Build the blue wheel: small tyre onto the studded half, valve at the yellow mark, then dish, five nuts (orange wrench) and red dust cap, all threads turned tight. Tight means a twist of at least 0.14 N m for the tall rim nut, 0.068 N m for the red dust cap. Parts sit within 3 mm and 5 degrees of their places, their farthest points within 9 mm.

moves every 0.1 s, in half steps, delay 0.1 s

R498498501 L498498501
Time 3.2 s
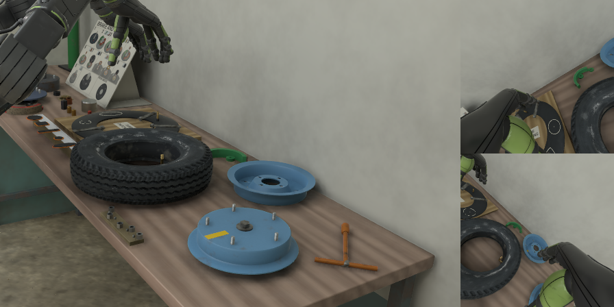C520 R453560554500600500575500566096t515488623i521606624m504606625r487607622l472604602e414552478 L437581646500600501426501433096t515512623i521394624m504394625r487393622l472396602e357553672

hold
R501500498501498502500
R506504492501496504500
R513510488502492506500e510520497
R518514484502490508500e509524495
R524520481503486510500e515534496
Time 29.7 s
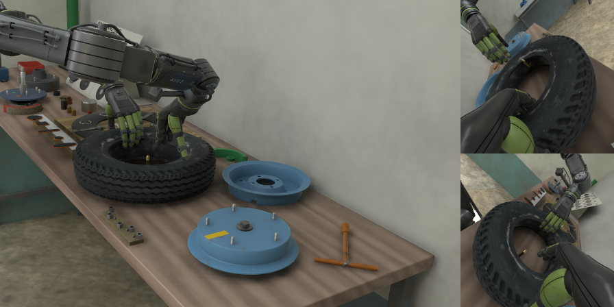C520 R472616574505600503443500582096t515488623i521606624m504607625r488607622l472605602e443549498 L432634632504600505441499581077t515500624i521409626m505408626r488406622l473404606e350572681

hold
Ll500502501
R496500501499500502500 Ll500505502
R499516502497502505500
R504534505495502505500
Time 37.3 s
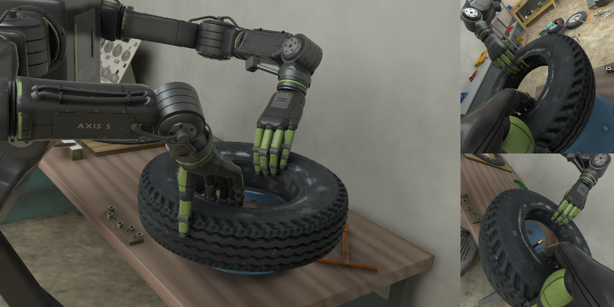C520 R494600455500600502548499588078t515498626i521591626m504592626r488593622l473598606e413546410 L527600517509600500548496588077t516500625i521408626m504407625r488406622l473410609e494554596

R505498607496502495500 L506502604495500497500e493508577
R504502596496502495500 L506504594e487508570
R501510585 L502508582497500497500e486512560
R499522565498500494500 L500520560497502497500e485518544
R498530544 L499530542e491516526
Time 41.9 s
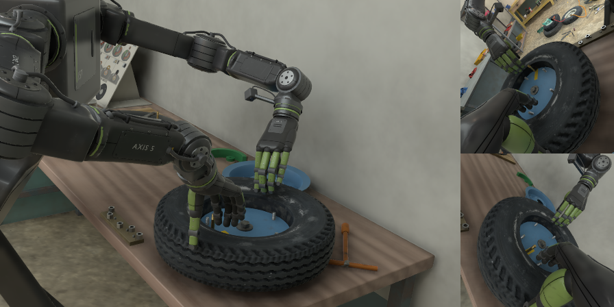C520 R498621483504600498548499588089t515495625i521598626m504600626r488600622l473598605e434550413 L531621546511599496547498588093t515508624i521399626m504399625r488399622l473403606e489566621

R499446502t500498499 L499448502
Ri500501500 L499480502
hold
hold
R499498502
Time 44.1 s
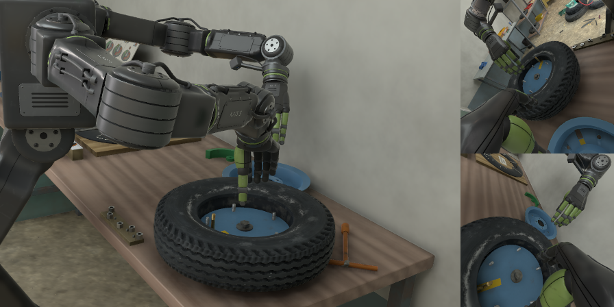C520 R517610508504600500519499598093t515492624i521600626m504601626r488602622l473598605e473548419 L529610577511599500518498598094t515508624i521399626m504399625r488399622l473403606e469562637

B505492550
B503494536
L498498499502500499500 B502496521
hold
hold
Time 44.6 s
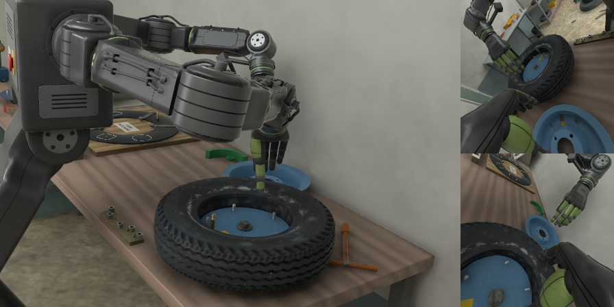C520 R523610521504600500504499600093t515492624i521600626m504601626r488602622l473598605e494548428 L525610592511599502504498600094t515508624i521399626m504399625r488399622l473403606e455562643

hold
L497498503
hold
hold
hold
hold
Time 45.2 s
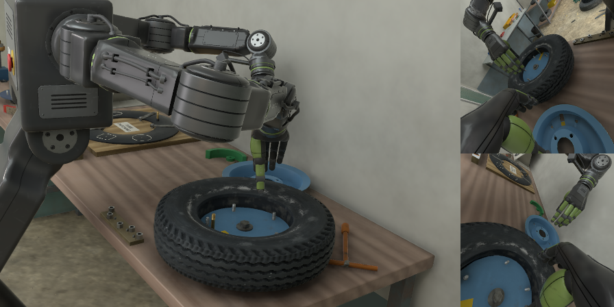C520 R523610521504600500505499600093t515492624i521600626m504601626r488602622l473598605e494548428 L525610591511599502504497600094t515508624i521399626m504399625r488399622l473403606e455562643

hold
Lt511493502i501493497m500497500r500499500
Lt538470499i505478490m500482498r499492498l498495497
Lt555439484i510463477m501463489r496476492l493491495
Lt545422465i511464474m502456479r492463480l485480485
Lt517433464m502467479r492469481l484479482
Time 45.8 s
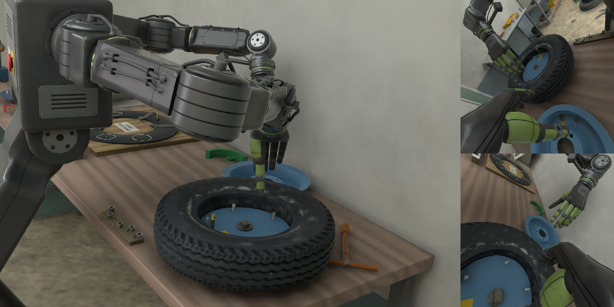C520 R523610521504600500505499600093t515492624i521600626m504601626r488602622l473598605e494548428 L525610591511599502504497600081t564467619i528371611m504371620r485382617l469399604e455562643

Li504491490m501481484r494480483l485482481
Lt495486491i502494492m500491490r497489488l490490487
Lt495495498l494494491
Lt498497498r499497496l497496494
Rt510504502i502508497m500503499
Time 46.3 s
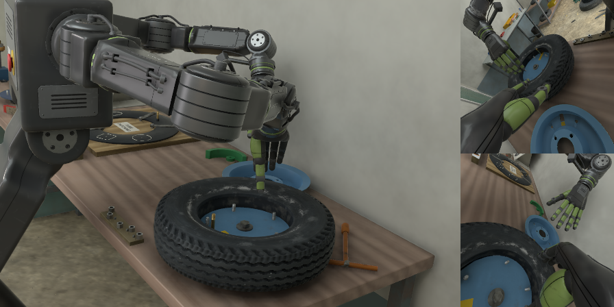C520 R523610521504600500505499600093t515492624i521600626m504601626r488602622l473598605e494548428 L525610591511599502504497600048t569414588i534356596m506346601r477352594l451379586e455562643

Rt538531499i505518492m500516498r499508498l499502499
Rt555562484i510535479m501533491r496521492l493510495
Rt545580465i511539471m502543481r492535482l487515490
Rt516567464i509529475m502535479r491533479l483519484
Rt497540476m501520483r493524480l486514484
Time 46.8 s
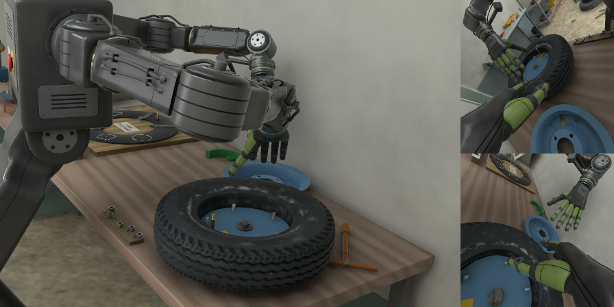C520 R523610521504600500505499600063t576560603i531635606m505641613r482631610l463610599e494548428 L525610591511599502504497600046t569412587i534356596m506346602r477352593l451378584e455562643

Rt496514491i502507491m500510489r497512487l490510488
Rt496506497i501505494r499505494l495505492
R499498504t498503499i500499500m500492508r501496505l499499500 L497498503i500502502m500502502r501504505l501502502
R513496525491492498500i499492508m500486515r501488512l501493506 L490496517507490504500i499509509m500509509r502512513l502508508
R529492550480482495500i499491509m500485515r501489511 L485492535517480508500m500508508
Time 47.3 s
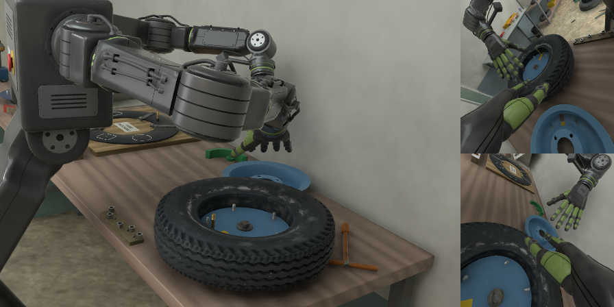C520 R523610522504600500504500600044t569587587i534642598m506651604r478645597l452619589e495548429 L525610592511599503503497600043t569412587i534359599m506349605r477354596l452380587e455562643

R537490564476476494500i499494505m500493507r501488510l501495504 L482490547522476511500i499506505m500506505r501512511l501505505
R537490566473476493500i499495503m500495503l501497502 L481492549522474511500i499505503m500505503r500505504l501504502
R537490564475476492500i501507493m500499500r501497503l499505494 L481492545522474511500i500498498m500498498r500501500l500499498
R539490564475476492500t500500499i501504496m500495504r501493505l499504496 L481490545524474510500t499500500i501493493m500492493r500502502l499495495
R538492562476476494500t499500499i500501499m500488508r501489507l500501498e546482612 L481490543524476512500t498498499i501495495m500496495r501506505l499496496e497486505
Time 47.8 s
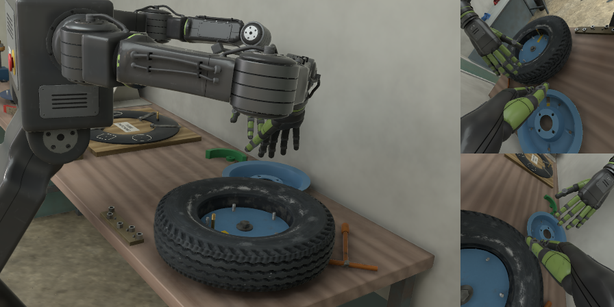C520 R534608537511597479483523596033t569588587i532632609m506639615r479632610l454611596e513546451 L521608605499597523482477596031t568412586i532371611m506361617r479366608l454390597e452556647

R538492562476476494500t499501499i499496502m500487508r501488507l501498501e536480614 L481492545522476512500t496497499i500501500m500503501r501511508l500500499e497472505
R538492562475476492500t496503499i499498501m500489506r502488506 L482492547522474511500t495496498i499504502m500507505r501511507l501502501
R537492564475476492500t494504498i500501498m500490504r502489505l500502498 L483490549522474511500m500513508r501510505
R534496561476478494500t502499501i501505495m500513492r499512493l499503497 L481496545522476511500t496498499i500499498m500512507r501510504l500499498
R533498557477480494500t504497501i501505495m500515491 L485498542522478511500t497498499i500498497m500510505r501509504
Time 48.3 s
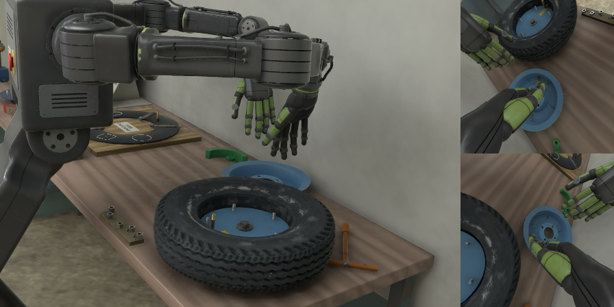C520 R546606553522589460465545582018t564592585i531626613m505622625r481614620l455608599e522542481 L516606618481590541464455582022t563408585i531375614m506368620r480381618l455392599e450549649

R528510546482482495500 L487508535517480508500t506505502i501496496m500491495r499487492l499498497
R520524536486486496500 L489522526514484506500t507505502l499498498
R514540521491490496500t499501500 L492540517510490506500i501496496m500490494
R507552510495494497500t501499500l499503497 L496552507505496503500i501496496
R502564501e494530523 L498562501502498499500
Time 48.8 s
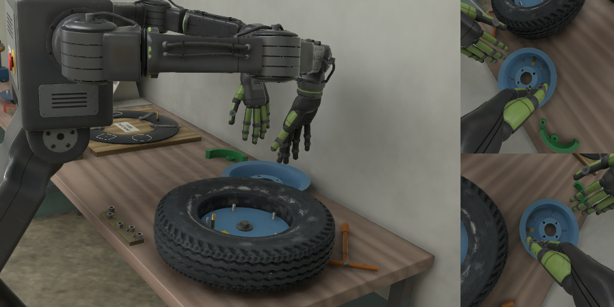C520 R552612563530582451456557570030t568588587i532628612m506638616r479630611l455608599e521545504 L513612626469582548456443570029t568412586i532374614m506361616r479370611l455393599e450549649

R498564499e495534512 L499564496i500496496l499498498
R498540499e496526509 L499542496i500496496e505520495
R495516497e497512505 L496518499i500496496
hold
Li501496496
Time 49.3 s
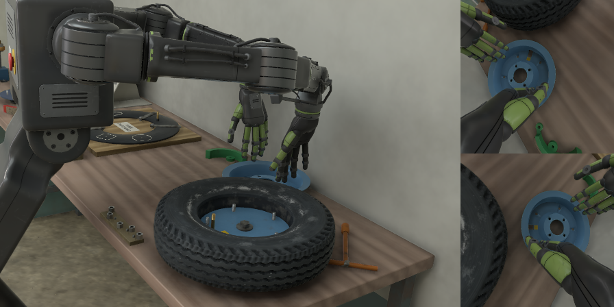C520 R553623564531582451456557569031t569588587i532628612m506638616r479630611l455608599e520551507 L513623626470582548456443569030t568412586i531373613m506361616r479370610l455394600e451554648

hold
R499498498
L499496498
L501496496i500497497
Li500497497
Li500497497
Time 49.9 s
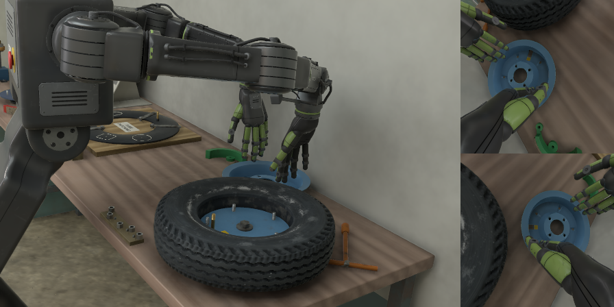C520 R553623564531582452456557569031t569588587i532628612m506638616r479630611l455608599e520551507 L513623626470582548456443569030t568412586i532373612m506361616r479370610l455394600e451554648

hold
Li501497496
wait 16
R496518499 L490520503
R493536498 L487540506500502500500
R493538498 L489548505
R498528499 L496540501
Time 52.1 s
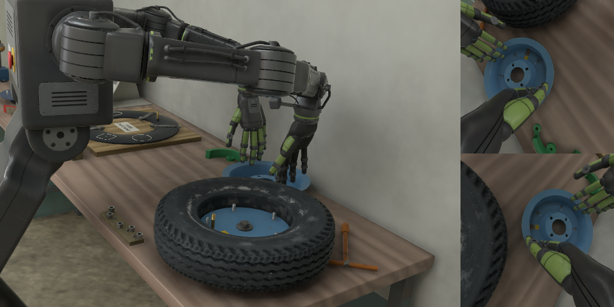C520 R552627564531582452456557569031t569588587i532628612m506638616r479630611l455608599e520553507 L512628627470582549456443570030t568412586i532373613m506361616r479370610l455394600e450556648

R501522496 L496530501
R502518491 L495520504
R504508486 L490508509
R509500481 L487500514i500497497
R511498478i501502498 L486498518i500499498
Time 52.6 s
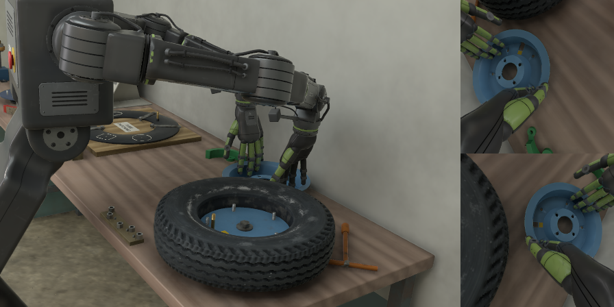C520 R553633563531582452456557569031t569588587i532629611m506638616r479630611l455608599e519557507 L511635628470582549457443570031t568412586i532372612m506361616r479370610l455394600e450560648

R511498478i501501497 L486500518i501500498
R507498481 L487498514i501500498
R504494486 L490494509i502502499r499503503
R503486489498502499500i501494502r499495504 L491488507i502505501r499505505
R502478491i502493504r499494505l499503497 L493480504i502506503r499507506
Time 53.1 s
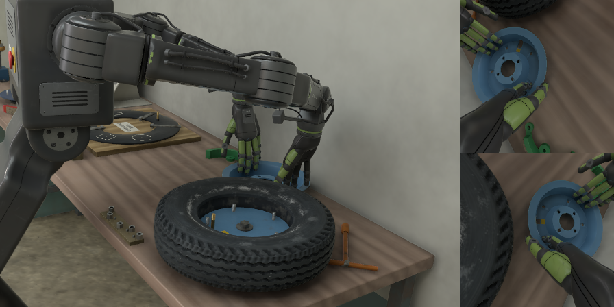C520 R554633560530582452456557570034t569588587i531635604m506639616r480635607l455608598e520557505 L509635631471583548456444570034t568412586i531365605m506361615r480364606l455394600e447560650

R504462491i502492506r499492506 L495464504i502507504r499509507
R504448491i502491506r499491507e505470495 L495448505502498501500i502508505r499510507e501472504
R504434491i502490507r498490507e505462495 L495432505i502508506r499511507e500464506
R504424491i502490508r498490507e504460493 L493424506i502509507r498511508e498462507
R506418490i502489508r498490507e504460493 L493418506i501510508r498511508e501478504
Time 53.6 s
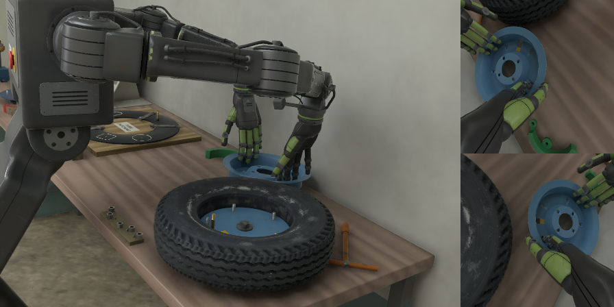C520 R554624560530582452456557570033t569588587i531633605m506639616r480634608l455608598e521551504 L509626630471582548457443570033t568412586i532367605m506361616r480366608l455394600e447555651

R505416488i502490508r498490507e502460493 L493418506i501510509r498511508e499464504
R505416488i502489508r498490507e501460496 L491418507r498512507e503456503
R505422488i502489508r497489507 L494422508i502510508r498512507e501460502
R505450488l499503497 L492452508i502511508
Ri502488508 L492478508i502511507r497512507
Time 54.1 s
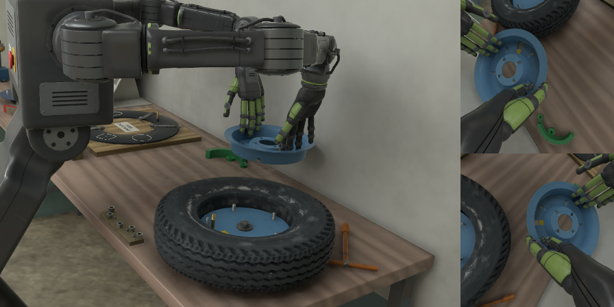C520 R553603561530583453456556570033t569588587i531632608m506639616r480632610l455608598e521540501 L510605630471583548457444571033t568412586i532368608m506361616r480368610l455394600e446545653

Ri503488508r498489506 Li502511507
Rr497489506 Li502512507
hold
Ri503488507 Li502512507
R503496472497504497500 L492498500504502501500r497511507l500498497
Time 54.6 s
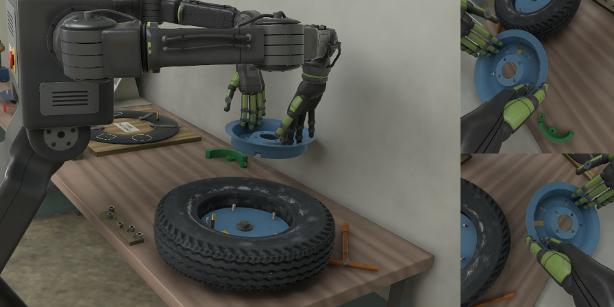C520 R553601561530583453455556570032t569588587i532631609m506639616r480631610l454608598e521539502 L510603629471583548457444571032t568412586i531369609m506361616r480369610l455394600e446544653

R487496433497512497500i503487507 L493498475504508501500
R473496396497518497500r497490506 L495498445505514503500i503512507
R466496379497522497500i503487508 L497498430505518503500i503512508
R463496377498522499500e491488388 L497498430505518503500i503513508
R463496382498522499500i503487508 L498498432504518501500l499498497
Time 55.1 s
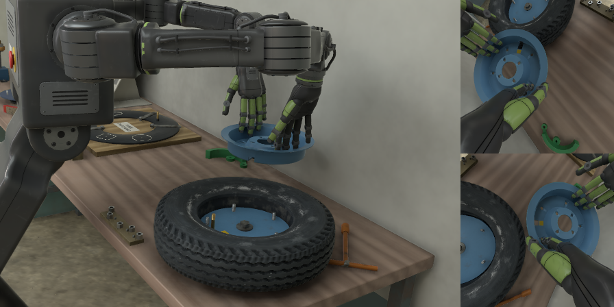C520 R547601546526583450463556574032t569588587i532630609m506639616r480631610l454609598e522538483 L511603618476583551464444575032t568412586i531369609m506361616r479369610l455394600e450545649

R462498386496522499500i503486508 L498498434504518501500i503514508r497512507e534496467
R460498389496522499500r496490507 L499500436504518501500e536496465
R461498391496522499500 L499500436504518501500i503515508e537498461
R458498387496522499500i503485508 L500500434504518501500r497512507e538500456
R456498390496522499500i503485509 L501498431504518501500i503515509e537500454
